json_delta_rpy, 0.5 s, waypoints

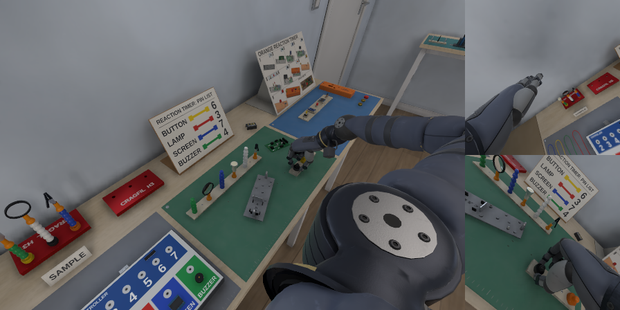R 298 -644 29, 0 0 -100, 99 15 0, 8, tips 15 30 124, 15 63 125, 6 44 72, -10 40 64, -21 39 58. L 469 58 483, 0 0 -100, -100 0 0, 29, tips 56 -104 74, 27 -143 97, 5 -153 102, -18 -145 97, -40 -123 85. Base. Head -50 42. Camera 104 -64 602, 48 -56 -68, -76 -65 0

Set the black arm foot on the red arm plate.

{"right": {"position": {"x": 14.4, "y": 16.0, "z": 86.0}, "rotation": {"roll": -0.2, "pitch": -0.1, "yaw": 1.0}, "grip": 0.00, "thumb": {"thumb_x": 1.8, "thumb_y": 20.3, "thumb_z": -6.8}, "index": {"index_x": 3.8, "index_y": -20.3, "index_z": -7.7}, "middle": {"middle_x": 0.0, "middle_y": 0.1, "middle_z": -5.8}, "ring": {"ring_x": 0.0, "ring_y": -0.1, "ring_z": -4.2}, "little": {"little_x": 0.0, "little_y": 0.6, "little_z": -4.4}}, "left": {"position": {"x": -0.4, "y": 0.4, "z": 0.3}, "rotation": {"roll": 0.0, "pitch": -0.2, "yaw": 0.0}, "thumb": {"thumb_x": 0.8, "thumb_y": -0.5, "thumb_z": 0.0}, "index": {"index_x": 0.1, "index_y": 0.0, "index_z": 0.1}, "middle": {"middle_x": 0.1, "middle_y": -0.2, "middle_z": -0.2}, "ring": {"ring_x": 0.3, "ring_y": -0.8, "ring_z": -0.2}, "little": {"little_x": -0.1, "little_y": -0.3, "little_z": -0.3}}, "base": {"forward": 0.1, "left": 0.0, "turn_left": 0.0}}
